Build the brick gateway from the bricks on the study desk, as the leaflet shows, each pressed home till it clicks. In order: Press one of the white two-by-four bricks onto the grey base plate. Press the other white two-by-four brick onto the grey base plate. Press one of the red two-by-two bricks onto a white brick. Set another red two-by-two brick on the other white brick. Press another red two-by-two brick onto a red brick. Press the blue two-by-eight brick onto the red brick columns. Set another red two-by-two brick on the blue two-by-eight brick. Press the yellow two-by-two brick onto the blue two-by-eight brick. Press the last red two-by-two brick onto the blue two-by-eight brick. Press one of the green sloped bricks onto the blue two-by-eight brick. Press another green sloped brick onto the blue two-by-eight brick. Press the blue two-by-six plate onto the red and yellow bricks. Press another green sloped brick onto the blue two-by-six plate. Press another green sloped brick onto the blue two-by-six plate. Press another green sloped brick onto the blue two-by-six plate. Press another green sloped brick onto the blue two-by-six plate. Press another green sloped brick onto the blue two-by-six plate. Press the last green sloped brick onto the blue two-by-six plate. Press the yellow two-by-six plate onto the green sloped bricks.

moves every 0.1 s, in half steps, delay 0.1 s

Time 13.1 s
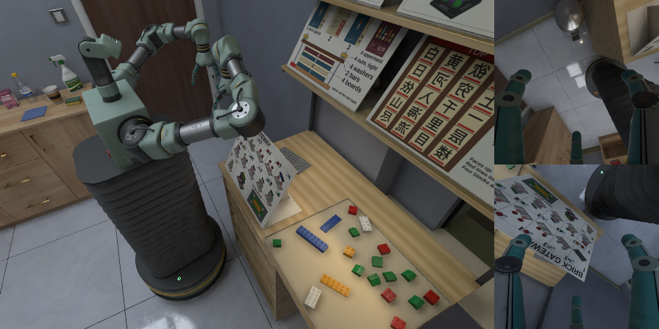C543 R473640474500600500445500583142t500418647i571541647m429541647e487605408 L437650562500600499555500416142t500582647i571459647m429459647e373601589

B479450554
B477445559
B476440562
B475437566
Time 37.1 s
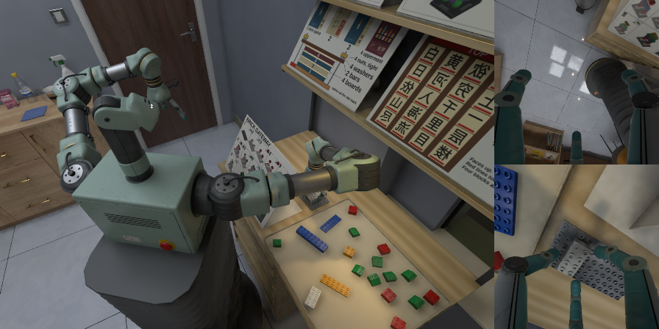C543 R551722434503600494455507589064t500462646i536518647m464519647e563633376 L399649488500600500598500479142t500582647i571459647m429459647e334601462

R499480374498412499500
R497488358498388499500m502500500
R497494360498376499500
R495496366496370499500
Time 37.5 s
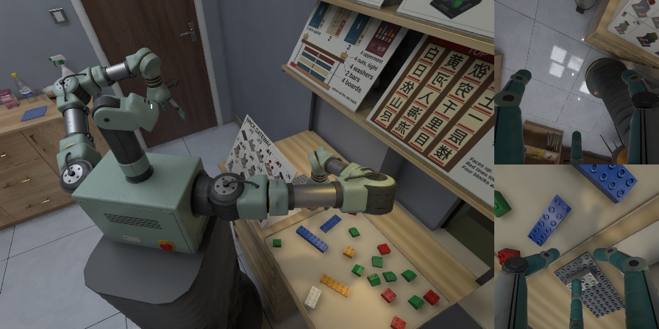C543 R551719414506600496419507558061t500462646i533519646m467519647e565632357 L399649488500600500598500479142t500582647i571459647m429459647e334601462

R494496376497368497500
R492494382496366499500e463514362
R489494385496366499500
R486496388496366499500
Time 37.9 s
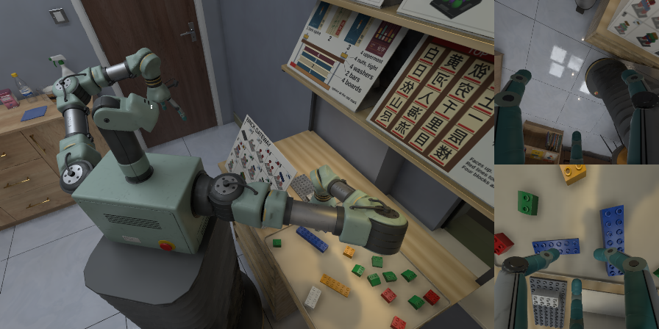C543 R551719395509600500401508488060t500462646i533519646m467519647e561635333 L399649488500600500598500479142t500582647i571459647m429459647e334601462

R483496389496366499500
R483494391494366500500e446462394
R480494393494366500500
R478494392494368500500
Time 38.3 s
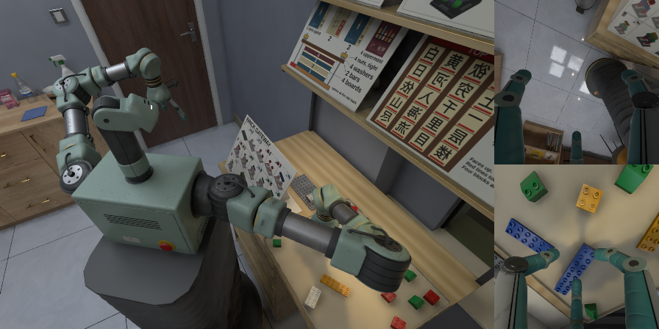C543 R549719377507600504435507424060t500462646i533519646m467519647e552632313 L399649488500600500598500479142t500582647i571459647m429459647e335601462

R472496390494368500500
R469494387494368500500e444412444
R464494383493366502500e446404457
R462494376493368502500
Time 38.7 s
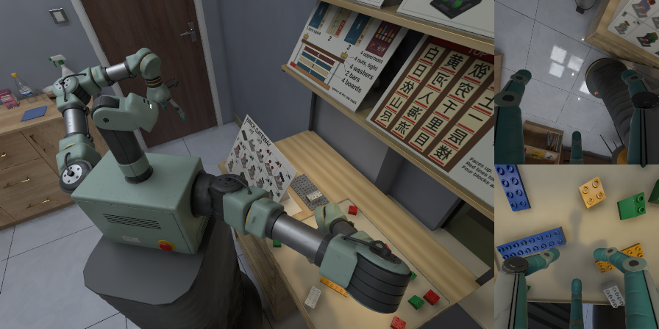C543 R544719359504600504504504400060t500462646i533519646m467519647e543620301 L399649488500600500598500479142t500582647i571459647m429459647e335601462

R458494371493372502500
R459494373493384502500
R460494382493404502500
R467502405495430503500
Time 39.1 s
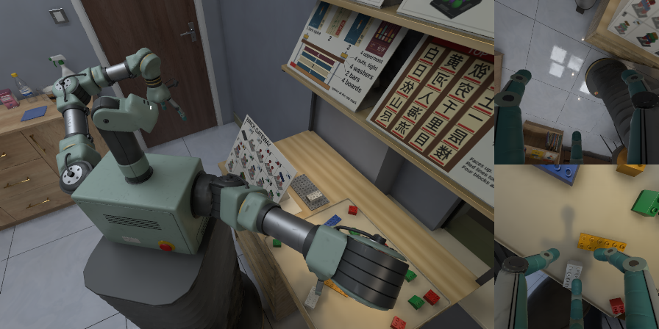C543 R538718339501600502567501426060t500462646i533519646m467519647e535604297 L399649488500600500598500479142t500582647i571459647m429459647e335601462

R477516436497458501500
R486522464
hold
hold
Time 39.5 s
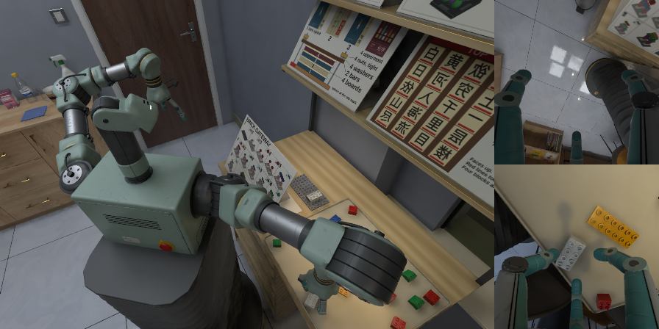C543 R534721329500600501583500444060t500462646i533519646m467519647e532598297 L399649488500600500598500479142t500582647i571459647m429459647e335601462

R497500497
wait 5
R500500500
hold
hold
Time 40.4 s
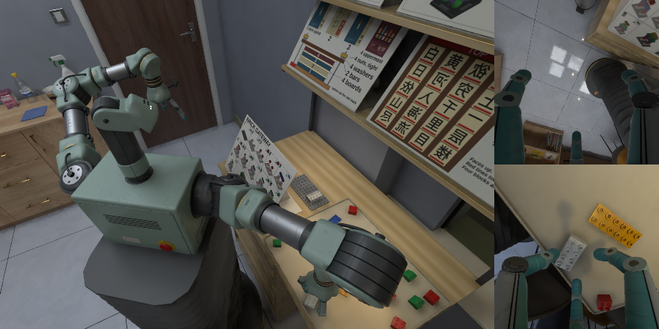C543 R534721328500600500583500444060t500462646i533519646m467519647e532599296 L399649488500600500598500479142t500582647i571459647m429459647e335601462

hold
hold
R491508503
R486520506500502500500
R486530506
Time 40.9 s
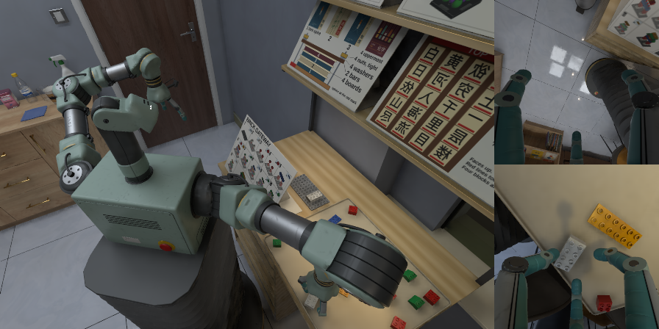C543 R534722328500600500583500444060t500462646i533519646m467519647e533600296 L399649488500600500598500479142t500582647i571459647m429459647e335601462

R491530503
R496522501
hold
hold
